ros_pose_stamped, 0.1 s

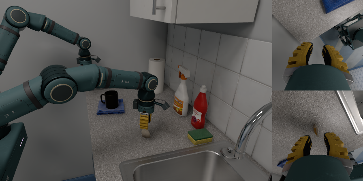R 719 -29 87, 0 0 -100, -52 -85 0, 35. L 500 458 166, 0 0 -100, -67 -74 0, 28. Camera 474 -700 561, 26 88 -41, 96 -28 1
right_pose: {position: {x: 0.7192, y: -0.0292, z: 0.0870}, orientation: {x: -0.963, y: 0.271, z: 0.000, w: 0.001}}
right_gripper: {position: 0.0351}
left_pose: {position: {x: 0.4998, y: 0.4578, z: 0.1662}, orientation: {x: 0.933, y: -0.359, z: 0.002, w: 0.001}}
left_gripper: {position: 0.0276}

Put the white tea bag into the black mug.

right_pose: {position: {x: 0.7207, y: -0.0276, z: 0.0650}, orientation: {x: -0.963, y: 0.271, z: 0.000, w: 0.001}}
right_gripper: {position: 0.0336}
left_pose: {position: {x: 0.5000, y: 0.4575, z: 0.1662}, orientation: {x: 0.933, y: -0.359, z: 0.002, w: 0.001}}
left_gripper: {position: 0.0260}
